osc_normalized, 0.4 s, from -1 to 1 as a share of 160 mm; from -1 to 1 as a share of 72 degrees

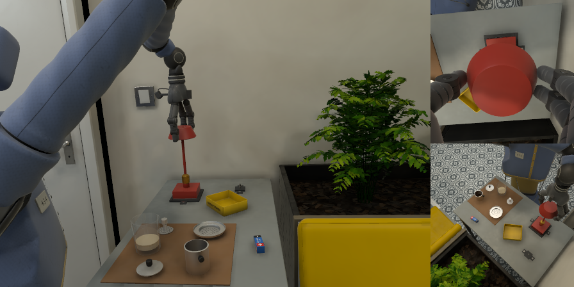R 597 198 1069, 1 0 -100, 59 81 1, 94, tips 0 -60 177, 15 57 178, -15 57 178. Base. Camera 297 -928 1279, 35 91 -22, 93 -37 -6

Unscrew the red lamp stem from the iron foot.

[0.003, 0.001, 0.001, 0.002, 0.002, 0.306, 0.00, 0.000, 0.116, -0.019, 0.000, -0.089, -0.012, 0.000, -0.084, -0.012, 0.000, 0.000, 0.000]
